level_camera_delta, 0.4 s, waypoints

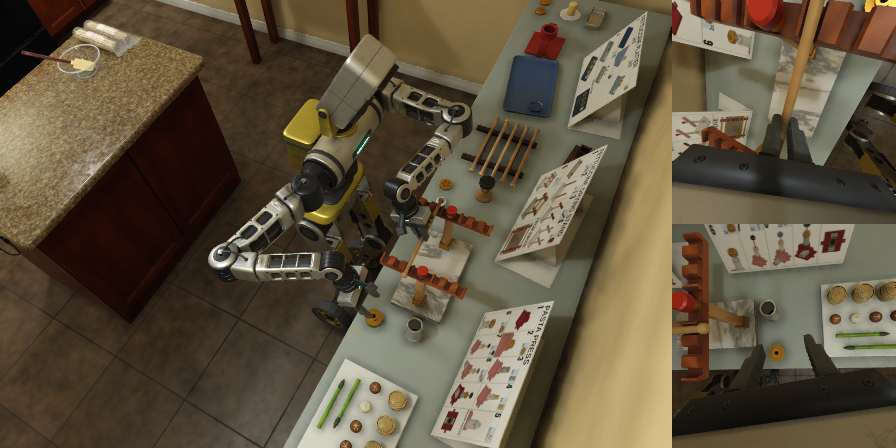R -27 1309 551, 43 89 -15, -33 0 -94, 55. L 136 1334 778, 36 91 -19, -81 41 42, 10. Base. Camera 1572, -8 84 53, 100 10 0

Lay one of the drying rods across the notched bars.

R500500500 L500508500500500500490 B500500500
